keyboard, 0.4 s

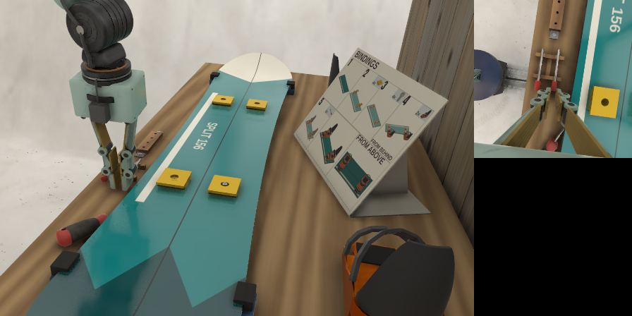R -221 486 824, 2 99 12, 99 0 -16, 13. Base. Camera 483, 3 46 89, 100 -7 0

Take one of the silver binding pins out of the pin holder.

> r19 w1 e1 x13
